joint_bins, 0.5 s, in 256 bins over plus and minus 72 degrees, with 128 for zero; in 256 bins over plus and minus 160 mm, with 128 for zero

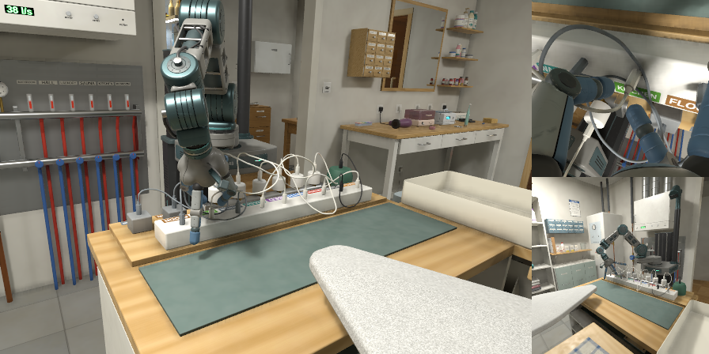R joints 28 8 35 101 -15 75 111, 446 -205 889, -38 36 -85, -69 -72 0, 25, tips 0 -21 157, 124 0 138, 0 23 158, -124 0 139. Torso joints 586. Base. Camera 1180 -541 1180, -80 53 -28, 54 84 4

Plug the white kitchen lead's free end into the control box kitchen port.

123 131 90 137 117 139 142 38 128 128 128 128 128 128 128 128 128 128 128 128 128 128 128 128
